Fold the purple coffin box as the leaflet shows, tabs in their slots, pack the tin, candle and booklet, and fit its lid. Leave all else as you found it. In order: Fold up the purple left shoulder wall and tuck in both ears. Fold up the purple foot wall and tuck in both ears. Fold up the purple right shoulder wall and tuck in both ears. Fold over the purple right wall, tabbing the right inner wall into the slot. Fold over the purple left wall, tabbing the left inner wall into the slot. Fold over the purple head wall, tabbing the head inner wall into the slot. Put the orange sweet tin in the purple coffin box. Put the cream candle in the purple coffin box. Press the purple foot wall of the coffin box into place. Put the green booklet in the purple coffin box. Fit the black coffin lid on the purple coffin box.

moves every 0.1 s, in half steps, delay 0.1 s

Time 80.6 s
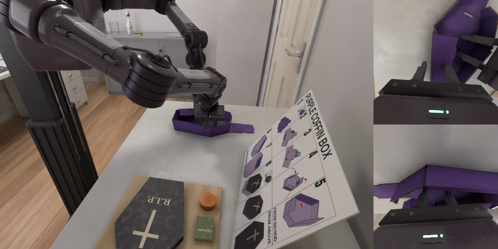C532 R522629448507588547401501514038e479542357 L509620468501599487504487401046e477515531

L498552504522500501500
R504502500500500500500 L504502500500500500500
L505502504500500500507
L503504504504500500500
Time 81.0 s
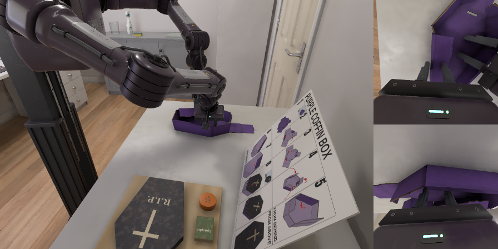C532 R522629448507588547401501514038e479542358 L509620468500600494504494400027e478515528

hold
hold
hold
hold
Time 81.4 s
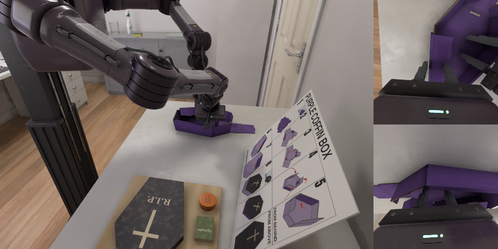C532 R523629448507588547401501514038e479542357 L510620468500600496504496400045e479515528

hold
hold
hold
R496504500 L498500499498500499495
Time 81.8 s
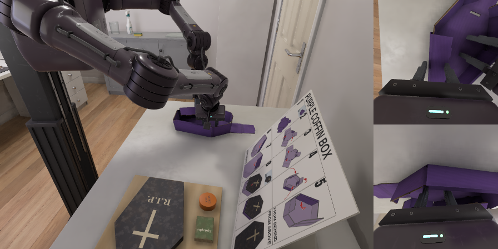C532 R523629448508588547401501514038e479542357 L510620468500600496504496400045e479515528

R496510500 L497498496483500499500
R496516500 L497498496468498498500
R496518500 L497500496459498498500
L498500490454500498500
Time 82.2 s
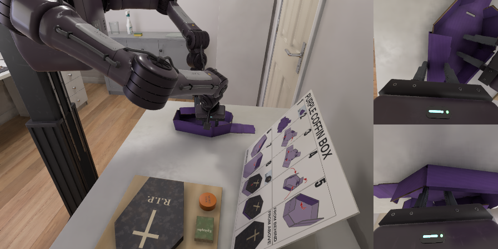C532 R523629448508588547401501514038e479542357 L510620467501599484504484401040e474516535

L500500487463500498500
L502500486478500499500
L501506483506500501500
L501510485532500502500
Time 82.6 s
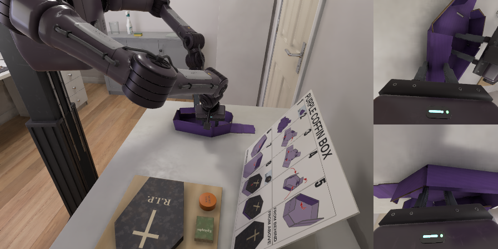C532 R523629448507588547401501514038e479542357 L509620466502592461504461408041e468519542

L502514487546500502500e569482415
L502516492550500502500e569484400
L502518496539500501500e548502417
L500528500524500500500
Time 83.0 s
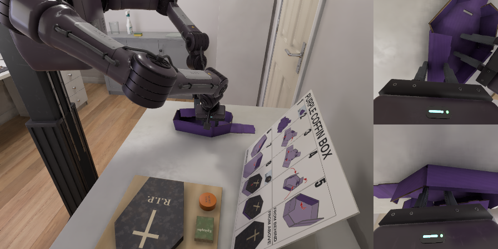C532 R523629448507588547401501514038e479542357 L509621465501599489504489401040e478516529

L499536506513500502500
L498544513506498501467
L499550515
L499554517506500501461
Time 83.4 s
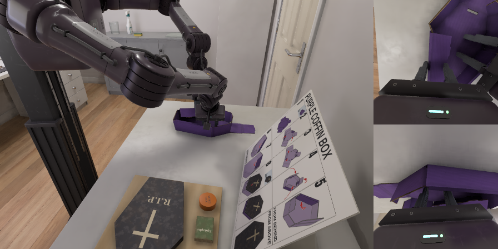C532 R523629448508588547401502514038e479542358 L509621465501600498504498400039e480516524

R504502502500500500500 L504502500500500500500
hold
L504504497504498500503
hold
